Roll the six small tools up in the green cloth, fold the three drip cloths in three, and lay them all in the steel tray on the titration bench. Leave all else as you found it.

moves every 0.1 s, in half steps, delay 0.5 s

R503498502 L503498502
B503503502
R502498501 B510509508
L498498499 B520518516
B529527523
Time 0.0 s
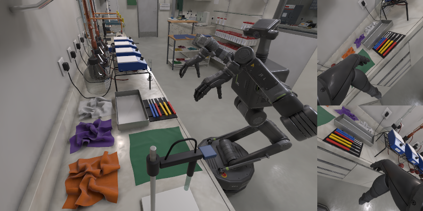C535 R555604482500600500400500498096t515488623i521606624m504606625r487607622l472604602e583565561 L561595402500600500600500502096t515512623i521394624m504394625r487393622l472396602e621582341

B536534528
B541540533
B544543535
B545543536
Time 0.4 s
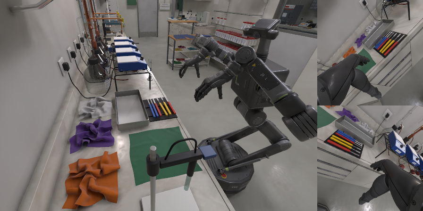C535 R554603480500600500400500497096t515488623i521606624m504606625r487607622l472604602e580565559 L561594400500600500600500503096t515512623i521394624m504394625r487393622l472396602e621582339

B542540534
B538537531
B533532526
B525524520
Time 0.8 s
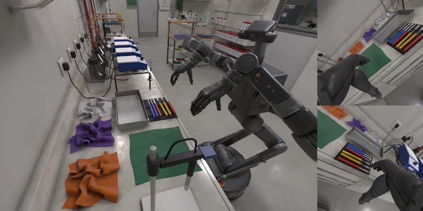C535 R536604451500600500401500488096t515488623i521606624m504606625r487607622l472604602e559565537 L551595373500600500599500513096t515512623i521394624m504394625r487393622l472396602e618582322

B515514513
R505496511 B507506506
hold
hold
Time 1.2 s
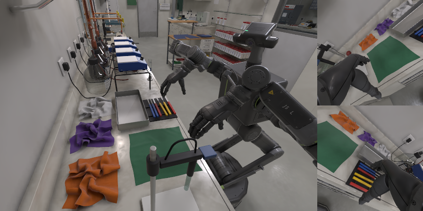C535 R522604420500600500403501478096t515488623i521606624m504606625r487607622l472604602e535565507 L544595343500600500597500523096t515512623i521394624m504394625r487393622l472396602e616582299

hold
hold
hold
hold
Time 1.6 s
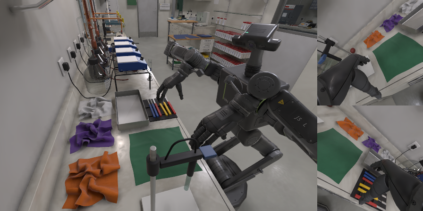C535 R518604410500600500403500474096t515488623i521606624m504606625r487607622l472604602e526565494 L543595334500600500597500526096t515512623i521394624m504394625r487393622l472396602e615581289

hold
hold
R500504510t500503501i500499500m500499500r500498500l500499501
R498514516t500511503i500495502m500497501r500496500l500497502
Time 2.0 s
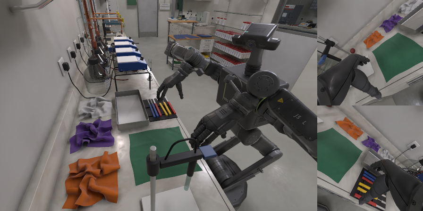C535 R518604410500600500403500475096t515488623i521606624m504606625r487607622l472604602e526565494 L543595335500600500597500526096t515512623i521394624m504394625r487393622l472396602e615582290

R498520523t500503501i500497501m500496500r500496500
R499524529t500511502i500490502m500495500r500496500l500497502 L500498503
R499528532t500499499i500498500m500500499r500498500l500499500
R499530536t500501500i500497500m500496500r500496500l500497502
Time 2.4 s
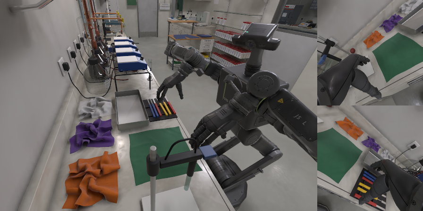C535 R518604410500600500403500475096t515488623i521606624m504606625r487607622l472604602e526565494 L543595334500600500597500526096t515512623i521394624m504394625r487393622l472396602e615582290

R498532538t500503500i500499500m500497500
R499534536t500517502i500492501m500494500r500495500l500496502
R499534536t500502499i500498499l500502499
R499532536t500501500i500499500m500498500r500496500l501498501
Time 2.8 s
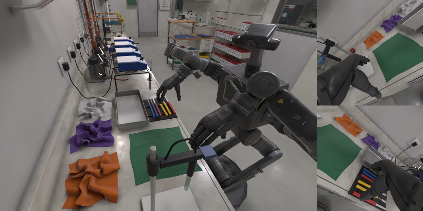C535 R517609415500600500403500475087t515498626i521597626m504601625r488601622l472601604e526568498 L543595334500600500597500526096t515512623i521394624m504394625r487393622l472396602e615582290

R499526532t501514499i500493500m500494500r500497500l501497501
R499524529t500499499i500498500m500495500r500496500l500498501
R499520522t500497499i500499499m500495500r500497500l500498501
R501514516t500496499i500501499l500497501
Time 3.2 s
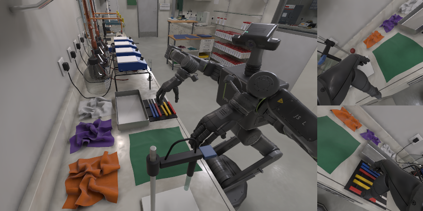C535 R517617423500600500403500475074t515506626i521593627m504597625r488597622l472597606e527574506 L543595334500600500597500526096t515512623i521394624m504394625r487393622l472396602e615582290

R501506508500498500500t500497499m500499500
Rl500498501
Rl500499501
Rl500499500
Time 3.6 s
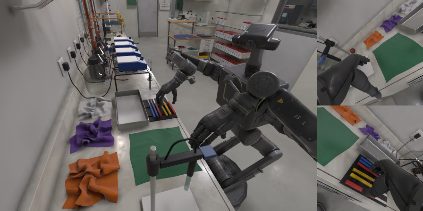C535 R516622428500600500403500475063t516512626i521589626m504592625r488593622l473595607e529578514 L543595334500600500597500526096t515512623i521394624m504394625r487393622l472396602e615582290

Ri500501500
Rl500501500
R502496504
hold
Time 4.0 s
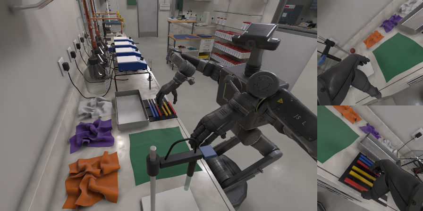C535 R516624430500600500404500474070t515505624i521590625m504590625r488591622l472593608e530580516 L543595334500600500597500526096t515512623i521394624m504394625r487393622l472396602e615582290

hold
hold
hold
hold
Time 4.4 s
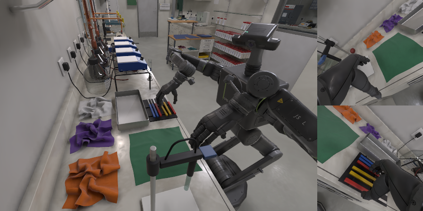C535 R516624430500600500403500474072t515504624i521590625m504590625r488591622l472593608e530580516 L543595334500600500597500526096t515512623i521394624m504394625r487393622l472396602e615582290

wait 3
R502502501
R503508502
R503516502
R500518503
R500520503
R502518501
R502514501
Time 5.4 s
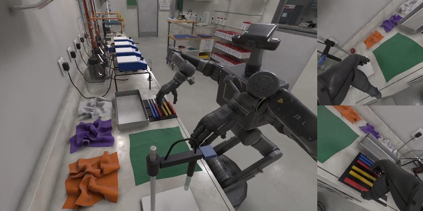C535 R516625430500600500403500474072t515504624i521590625m504590625r488591622l472592608e530580516 L543595334500600500597500526096t515512623i521394624m504394625r487393622l472396602e615582290

R502510501
R503506502
hold
R502498501
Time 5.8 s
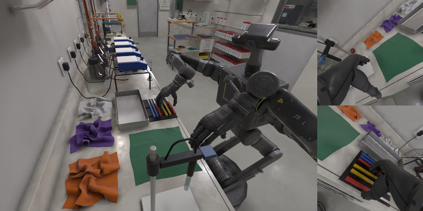C535 R516629431501600500403501474072t515504624i521590625m504590625r488591622l472592608e529582516 L543595334500600500597500526096t515512623i521394624m504394625r487393622l472396602e615582290

hold
Rt500504500i500497500m500497500r500497500l500498501
Rt500506500i500495500m500495500r500495500l500496501
Rt500506500i500495500m500495500r500495500l500496501
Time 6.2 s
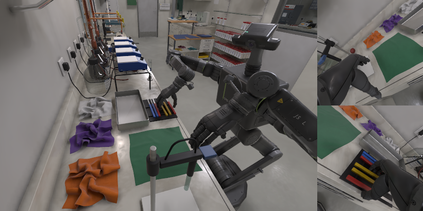C535 R516631431500600500404500474072t515504624i521590625m504590625r488591622l472592608e529584516 L543595334500600500597500526096t515512623i521394624m504394625r487393622l472396602e615582290

Rt500506500i500495500m500495500r500495500l500495500
Rt500505500i500495500m500495500r500495500l500495500
Rt500504500i500495500m500495500r500495500l500495500
Rt500504500i500495500m500495500r500495500l500495500
Rt500504500i500495500m500495500r500495500l500495500
Rt500504500i500495500m500495500r500495500l500495500
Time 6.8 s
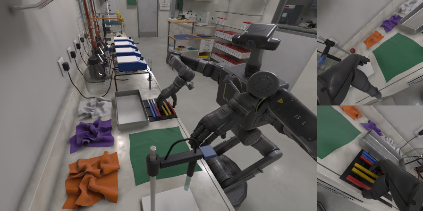C535 R516631431500600500403500474063t515508624i521586625m504586625r488587622l473588609e529584516 L543595334500600500597500526096t515512623i521394624m504394625r487393622l472396602e615582290

Rt500504500i500495500m500495500r500495500l500495500
Rt500504500i500495500m500495500r500495500l500495500
Rt500504500i500495500m500495500r500495500l500495500
Rt500504500i500495500m500495500r500495500l500495500
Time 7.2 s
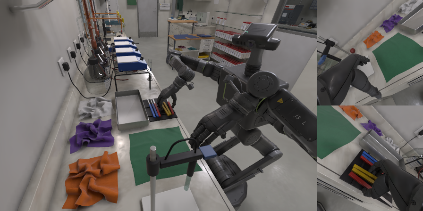C535 R516631431500600500403500474051t515514624i521580625m504580625r488581622l473582609e529584516 L543595334500600500597500526096t515512623i521394624m504394625r487393622l472396602e615582290

Rt500504500i500495500m500495500r500495500l500495500
Rt500499500i500499500m500499500r500495500l500495500
Rt500505499i500498499r500495500
Rt500510498i500496499m500499499r500499500
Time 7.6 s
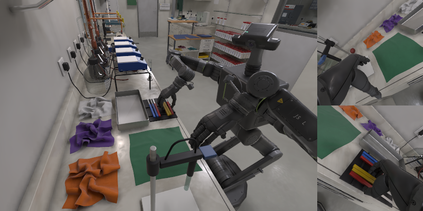C535 R516631431500600500403500474041t515518624i521574625m504574625r488575622l472575609e529584516 L543595334500600500597500526096t515512623i521394624m504394625r487393622l472396602e615582290

Rt501516497i500494499m500497499r500498499
Rm500497499
Rt500515497i500492498m500496499l500499500
Rt500514497i500491498m500495499
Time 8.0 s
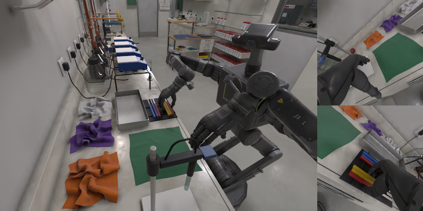C535 R516631431500600500403500474035t515519624i521570626m504570626r488569622l472569609e529584516 L543595334500600500597500526096t515512623i521394624m504394625r487393622l472396602e615582290

Rr500498500l500499500
Rm500496499
Rt499514497
hold
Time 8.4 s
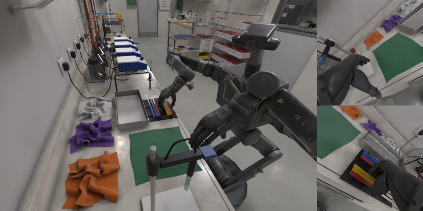C535 R516631431500600500403500474033t516522624i521570625m504570625r488568622l472567609e529584516 L543595334500600500597500526096t515512623i521394624m504394625r487393622l472396602e615582290

Rr500497499
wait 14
Ri499492498
hold
Rr501498499
Rt499514497
hold
Rr500498500
Rr500499500
Rr500498500
hold
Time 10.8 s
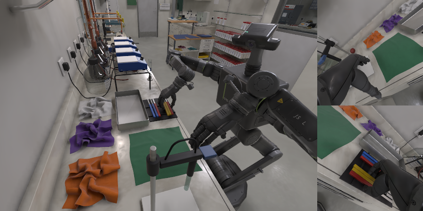C535 R516631431500600500403500474033t516522624i520570625m504569625r487568622l472566609e529584516 L543595334500600500597500526096t515512623i521394624m504394625r487393622l472396602e615582290

hold
Rr500497499
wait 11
R502494501
R502490501
R502486501
R502484501
R502486501
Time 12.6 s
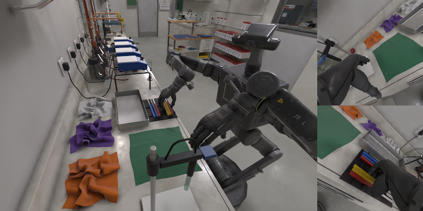C535 R516631431500600500403500474033t515522624i520570625m504569625r487568622l472566609e529584516 L543595334500600500597500526096t515512623i521394624m504394625r487393622l472396602e615582290

R502488501
hold
hold
hold
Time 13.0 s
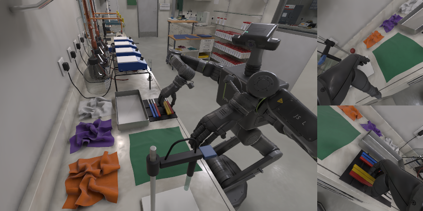C535 R516630431500600500403500474033t515522624i520570625m504569625r487568622l472566609e529583516 L543595334500600500597500526096t515512623i521394624m504394625r487393622l472396602e615582290

hold
hold
hold
hold
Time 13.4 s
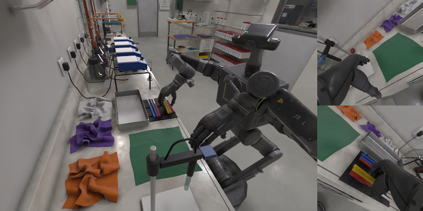C535 R516628430500600500403500474033t515522624i520570625m504569625r487568622l472566609e529582516 L543595334500600500597500526096t515512623i521394624m504394625r487393622l472396602e615582290

hold
hold
hold
hold
Rt499514497
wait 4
R503490495 L507500493
R503484485 L512500484
R503480475 L517502476
R504480466e487478463 L521504471
R505482462 L523504465
R505486459 L524504463
R504492454 L525504461
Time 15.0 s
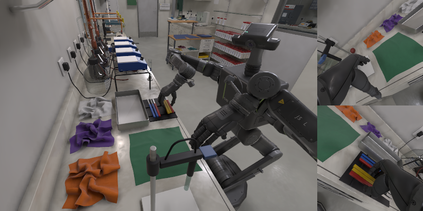C535 R516627430500600500403500474033t515522624i520570625m504569625r487568622l472566609e529582515 L543595333500600500597500526096t515512623i521394624m504394625r487393622l472396602e616582289

R502496445 L525504461
R501498434 L525504461
R500498424 L524506463
R502498415 L522504466
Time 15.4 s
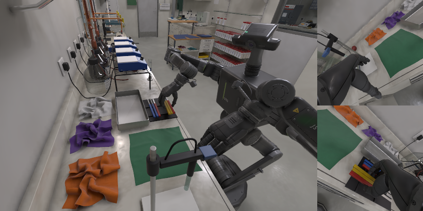C535 R517623422500600500403501474033t515522624i520570625m504569625r487568622l472566609e526578508 L547597326500600500597500526096t515512623i521394624m504394625r487393622l472396602e624585288

R501500410 L518502471
R499500408 L515502479
R498500407 L510500485
R498498410t500514497 L506498495
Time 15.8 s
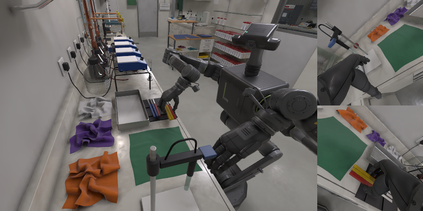C535 R517623408501600500403501474033t515522624i520570625m504569625r487568622l472566609e522576494 L553598317500600500597500526096t515512623i521394624m504394625r487393622l472396602e634588288

R500498411
R500500421
R500500428
R500500441
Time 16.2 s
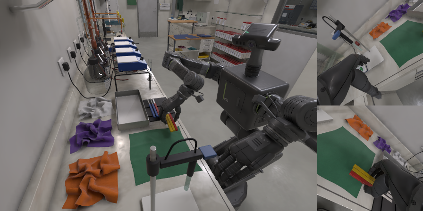C535 R517623388501600501403501474033t515522624i520570625m504569625r487568622l472566609e521575474 L556599311500600500597500526096t515512623i521394624m504394625r487393622l472396602e641590288

R501500454
R500504466
R500508473
R502514477
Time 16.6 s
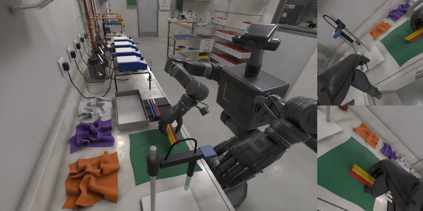C535 R516624368501600501403501474033t515522624i520570625m504569625r487568622l472566609e524576455 L557599310500600500597500526096t515512623i521394624m504394625r487393622l472396602e642591288

R501518478
R501522481
R502520484
R503518490
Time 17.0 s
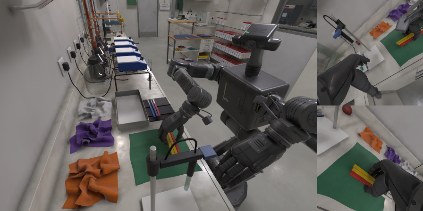C535 R516625359501600501403501474033t515522624i520570625m504569625r487568622l472566609e527577445 L557599310500600500597500526096t515512623i521394624m504394625r487393622l472396602e642591288

R501512496
R501506498
hold
hold
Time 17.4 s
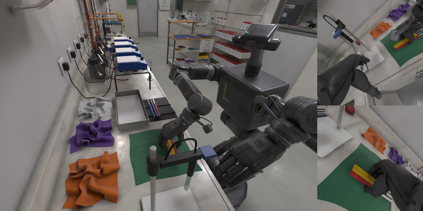C535 R516630353501600500403501474033t515522624i520570625m504569625r487568622l472566609e529579440 L556599310500600500597500526096t515512623i521394624m504394625r487393622l472396602e642591288

R502496504
hold
hold
L503496502
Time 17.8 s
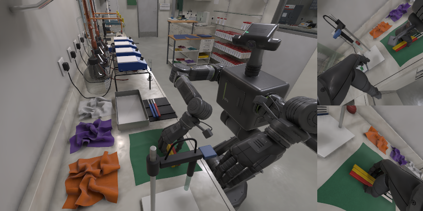C535 R516633351501600500403501474033t515522624i520570625m504569625r487568622l472566609e530581438 L556599310500600500597500526096t515512623i521394624m504394625r487393622l472396602e642591288

R500496503 L502494504
hold
R502496504 L502496504
hold
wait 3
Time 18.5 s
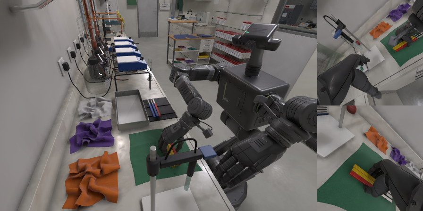C535 R516633351500600500403500474033t515522624i520570625m504569625r487568622l472566609e530581438 L557599310500600500597500526096t515512623i521394624m504394625r487393622l472396602e642591288

hold
hold
hold
Ri500493499
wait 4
Ri500492498
hold
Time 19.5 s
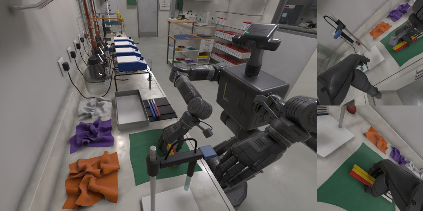C535 R516632352500600500403500474033t515522624i520570625m504569625r487568622l472566609e530581438 L557599310500600500597500526096t515512623i521394624m504394625r487393622l472396602e642591288

hold
hold
hold
hold
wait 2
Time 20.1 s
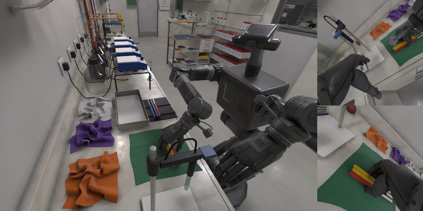C535 R516632352500600500403500474033t515522624i521570625m504569625r487568622l472566609e530581438 L557599310500600500597500526096t515512623i521394624m504394625r487393622l472396602e641591288

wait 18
Rt501514497
hold
hold
Rt500514497
hold
hold
hold
hold
hold
hold
hold
hold
Rt499514497
hold
hold
hold
hold
hold
hold
hold
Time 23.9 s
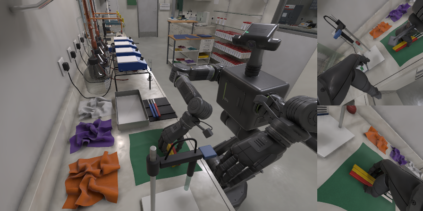C535 R516632352500600500403500474033t515521624i521570625m504569625r487568622l472566609e530581438 L557599310500600500597500526096t515512623i521394624m504394625r487393622l472396602e641591288

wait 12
Rt500514497
hold
hold
hold
hold
hold
hold
R500498503
R500500503500498500500
R500502503500496500500
R502502501500496500500
hold
hold
R502496504
hold
hold
